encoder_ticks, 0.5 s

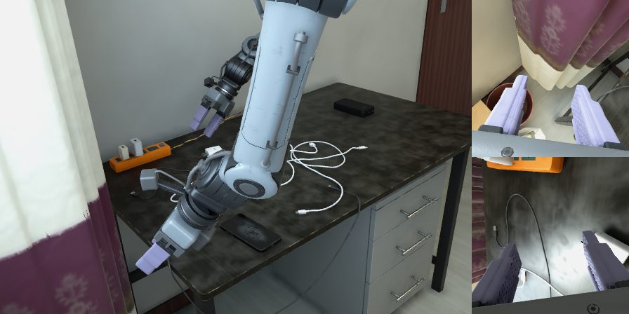R joints 10 52 -55 99 -13 -19 -68, 434 -208 847, 52 41 -75, -27 -75 -60, 69. L joints -4 87 -70 114 28 -22 -106, 316 442 906, 67 -4 -74, -6 -100 0, 50. Torso joints 571. Base. Camera 19 992 1380, 23 -86 -45, -97 -22 -7
2163,2644,1422,3172,1900,1834,1270,69,2002,3035,1256,3348,2362,1800,845,50,571,0,0,2048

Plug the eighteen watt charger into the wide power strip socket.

2149,2702,1292,3174,2086,1886,745,69,2002,3035,1256,3348,2362,1799,845,50,571,0,0,2048
